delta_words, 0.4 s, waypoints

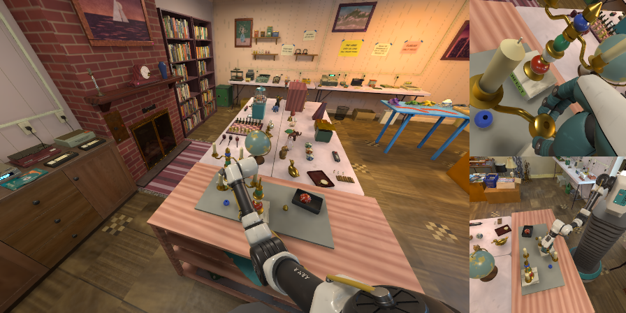R 18 590 579, 0 100 0, -18 0 98, 25, tips 15 26 124, 24 66 125, 6 66 126, -10 42 56, -22 42 51. Base. Camera 1556, 0 58 81, 100 0 0

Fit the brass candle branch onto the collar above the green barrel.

R right 97 up 134 near 49 cw 21 tipright 1 close 14t502520494i498489497m500490496r500500501l501500501 B500500500
